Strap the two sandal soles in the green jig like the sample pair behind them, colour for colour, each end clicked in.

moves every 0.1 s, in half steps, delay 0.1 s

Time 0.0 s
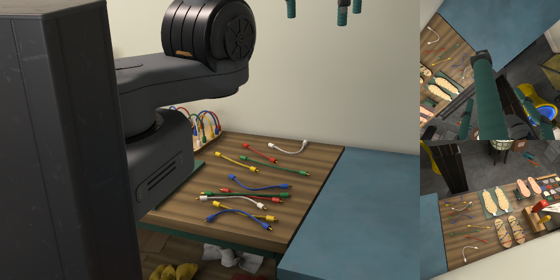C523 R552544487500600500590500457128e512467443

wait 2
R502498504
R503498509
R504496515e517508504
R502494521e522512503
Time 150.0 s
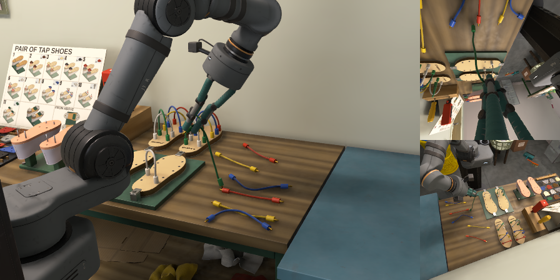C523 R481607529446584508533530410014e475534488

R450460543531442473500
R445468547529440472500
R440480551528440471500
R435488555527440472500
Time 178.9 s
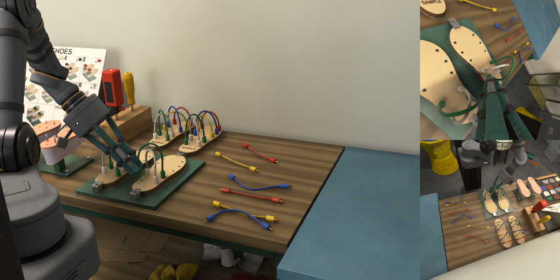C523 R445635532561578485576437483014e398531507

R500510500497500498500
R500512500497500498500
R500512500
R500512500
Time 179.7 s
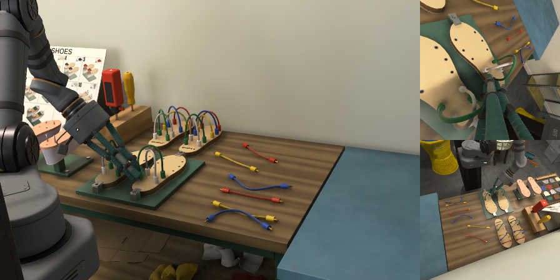C523 R445639532563576484575435484014e398534511

R506534499
hold
R504528498
hold
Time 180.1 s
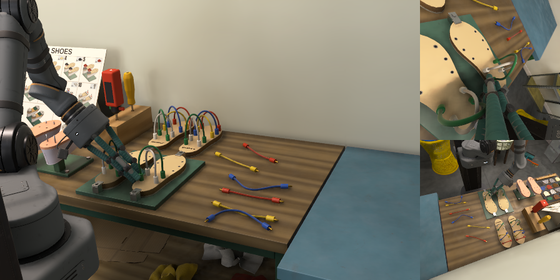C523 R445641532564575484573434484014e397535513

hold
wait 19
R501514498
R500506500
R500502500
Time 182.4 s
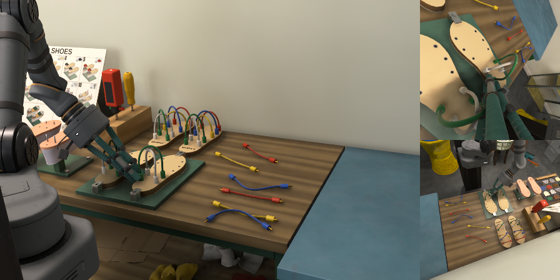C523 R445641532564575484573434484014e397535513

R500498500
hold
hold
hold
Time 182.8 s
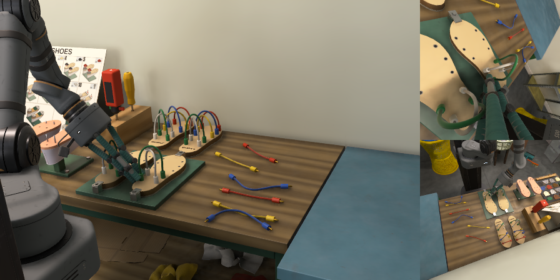C523 R445641532562577484575436484014e398534512

hold
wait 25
R498498499500500500510
R498498499500500500506
hold
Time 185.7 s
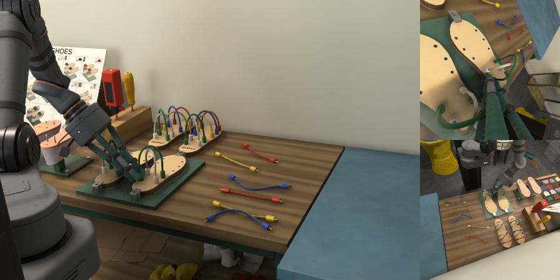C523 R445641532562577484575436484016e398534512

hold
R502498501
R502480501502500501500
R504456501505502503507
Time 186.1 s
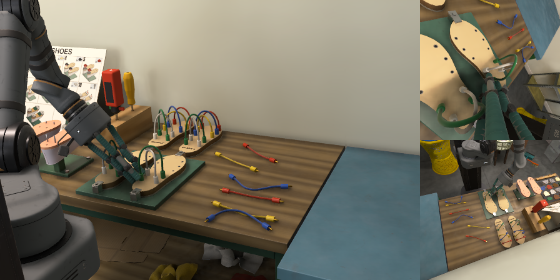C523 R445641532562577484575436484020e398534511

R510426502511502512500
R515406506515504520513
R526402511521506526500
R535412517526508533503
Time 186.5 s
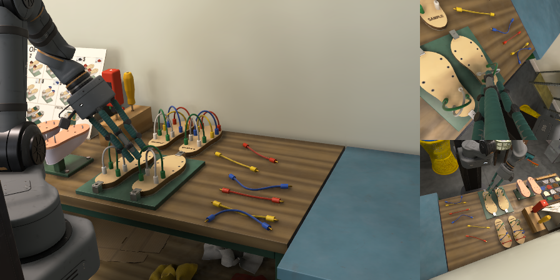C523 R447623533552585490581447477033e402526496

R549448527530508541500
R563484536533510547500
R573520546533510550500
R576544548532510552500
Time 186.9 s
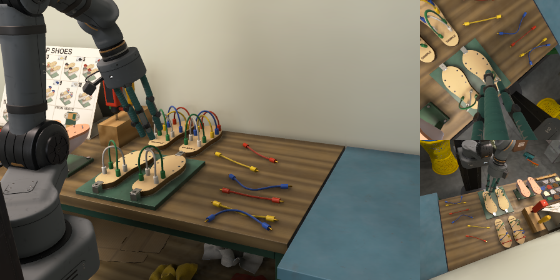C523 R458614540523597508591481462036e414522483

R578556549534512553500
R581558549534512553500
R582558547533512554500
R582558547532512556500
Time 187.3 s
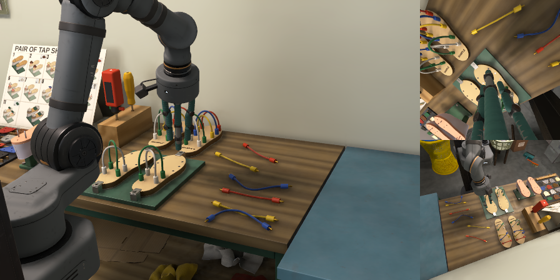C523 R474626550487595529585526455036e443525490

R581556549530510555500
R579554548528510554500
R576544548527510553500
R575532547523508550500
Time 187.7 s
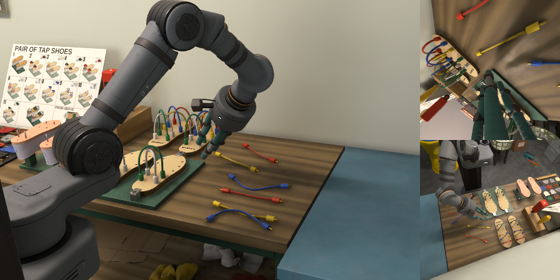C523 R491638560455575548563565458036e480544497

R566522541521506544500
R552516534516506536500
R532510520510504524500
R513506509
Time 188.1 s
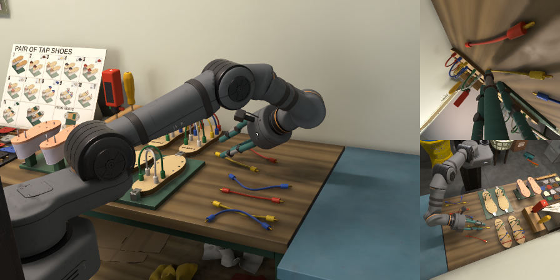C523 R504642568437552558539585466036e503575497

hold
hold
hold
hold
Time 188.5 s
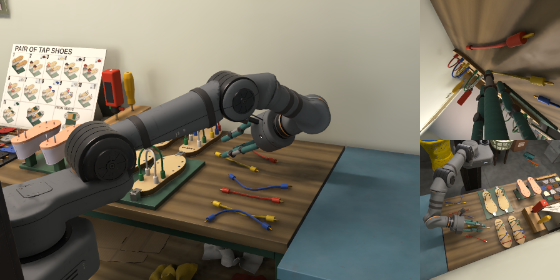C523 R505642569436550559537587466036e506581497

hold
R485508514500510503495
R472516527502518504489
R467520530502516504500
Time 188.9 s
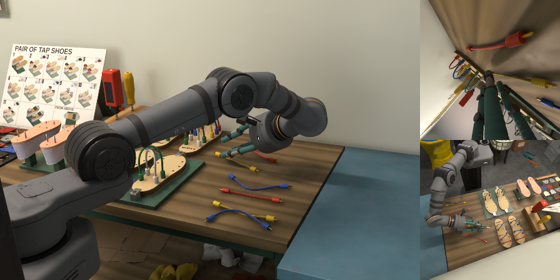C523 R503643570439549562534587465031e505579497

R475518526502510501494
R487518515
R494514505
R500508500
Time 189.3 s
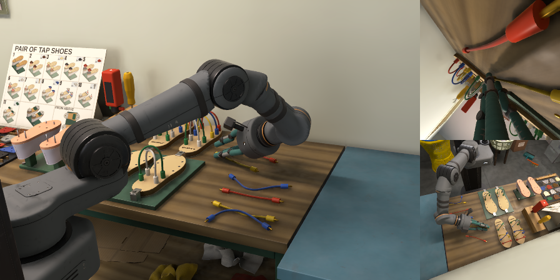C523 R498647575442547566531588464022e501576501

hold
hold
R501506498498500499478
hold
hold
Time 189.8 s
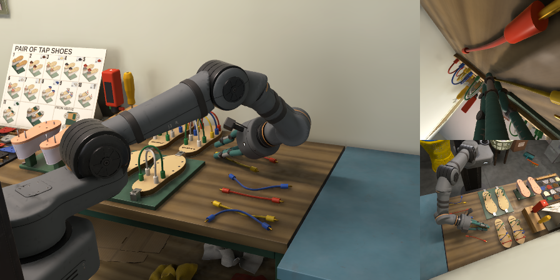C523 R498647575442547567531588464022e501576501

hold
R502504501500500500500
hold
R502502501
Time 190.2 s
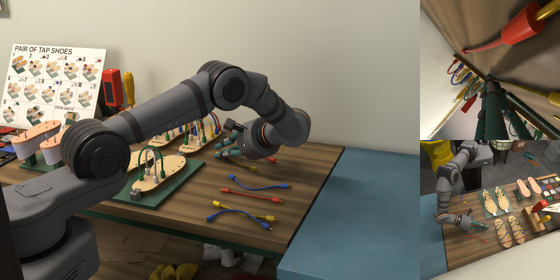C523 R498647575442547566531588464015e501576501

hold
hold
hold
hold
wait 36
